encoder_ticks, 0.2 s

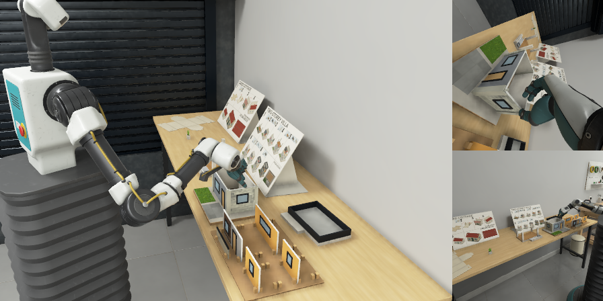R joints 7 37 109 58 -62 -65, 517 -331 142, 53 -16 -83, 41 91 9, 26, tips 15 26 125, 24 67 125, 6 67 125, -10 41 62, -22 40 56. Torso joints 444. Base. Camera -355 -1246 788, 61 70 -38, 76 -65 0
2133,2472,3283,2704,1340,1312,26,15,26,125,24,67,125,6,67,125,-10,41,62,-22,40,56,444,0,0,2048

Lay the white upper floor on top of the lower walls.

2137,2484,3299,2709,1330,1331,26,15,26,124,24,68,125,6,67,125,-10,41,64,-22,40,58,444,0,0,2048
